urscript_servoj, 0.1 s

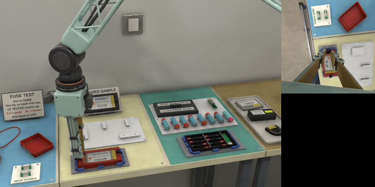R joints 70 54 89 0 37 170, 324 -823 60, 0 0 -100, -87 -50 0, 23. Torso joints 230. Base. Camera 994 -158 768, -75 -47 -48, -53 85 -1
servoj([1.2274, 0.9448, 1.5452, -0.0039, 0.6512, 2.9687])
rq_move(221)
set_torso([0.230])
set_base([0.000, 0.000, 0.0000])

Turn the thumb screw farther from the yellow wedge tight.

servoj([1.2274, 0.9096, 1.5404, -0.0037, 0.6931, 2.9679])
